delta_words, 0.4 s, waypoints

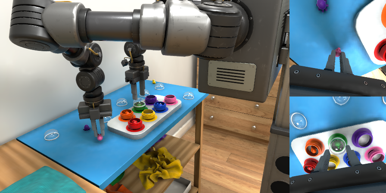R -49 380 933, -1 100 0, 57 0 82, 45. L -192 433 719, 0 100 0, 99 0 12, 14. Base. Camera 475, -2 39 92, 100 6 0

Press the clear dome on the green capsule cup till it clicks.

R down 6 tipaway 0 close 33 L up 11 close 14 B500500500
